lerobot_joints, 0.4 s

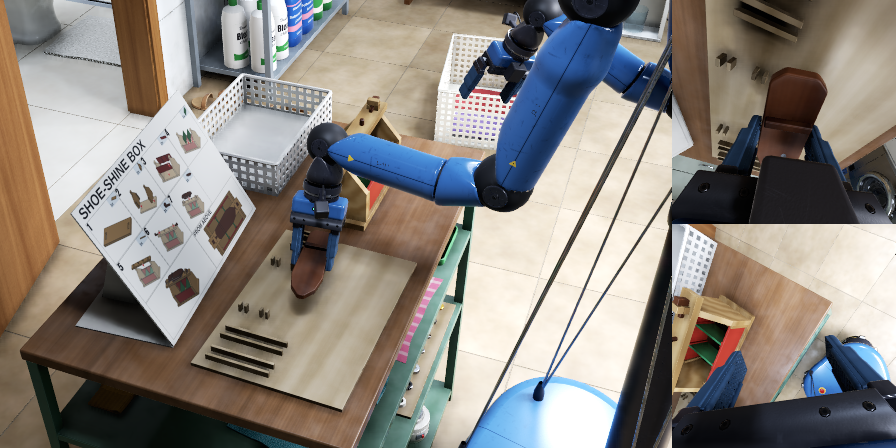R joints -5 -18 134 0 -91 -136, 398 -185 201, 42 4 -91, -56 -78 -29, 94. L joints 8 9 85 -18 -94 -76, 475 340 72, -6 30 -95, -92 -38 -7, 53. Torso joints 831. Base. Camera -273 1386 1152, 44 -66 -61, -83 -56 1
{"right_j1.pos": -5.2, "right_j2.pos": -18.0, "right_j3.pos": 133.8, "right_j4.pos": 0.2, "right_j5.pos": -90.8, "right_j6.pos": -136.1, "right_grip.pos": 100, "left_j1.pos": 7.9, "left_j2.pos": 8.8, "left_j3.pos": 84.7, "left_j4.pos": -18.0, "left_j5.pos": -94.0, "left_j6.pos": -76.1, "left_grip.pos": 57, "t1.pos": 831.3, "forward.pos": 0.0, "left.pos": 0.0, "turn_left.pos": 0.0}

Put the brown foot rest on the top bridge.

{"right_j1.pos": -5.2, "right_j2.pos": -18.1, "right_j3.pos": 133.8, "right_j4.pos": 0.3, "right_j5.pos": -90.8, "right_j6.pos": -136.1, "right_grip.pos": 100, "left_j1.pos": 5.8, "left_j2.pos": 8.7, "left_j3.pos": 91.7, "left_j4.pos": -14.0, "left_j5.pos": -99.3, "left_j6.pos": -58.9, "left_grip.pos": 46, "t1.pos": 831.4, "forward.pos": 0.1, "left.pos": 0.0, "turn_left.pos": 0.0}
